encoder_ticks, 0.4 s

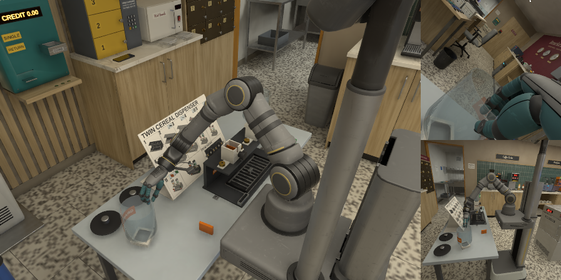R joints 17 43 20 105 63 51 -135, 470 163 151, 5 34 -94, 12 93 34, 9, tips 12 29 105, 18 50 106, 4 51 106. Torso joints 569. Base. Camera -110 613 887, 48 -66 -57, -81 -58 -1
2242,2532,2273,3237,2768,2623,512,9,12,29,105,18,50,106,4,51,106,569,0,0,2048

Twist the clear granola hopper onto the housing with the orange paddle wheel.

2242,2525,2273,3238,2766,2626,518,0,13,36,104,18,43,105,4,43,105,569,0,0,2048
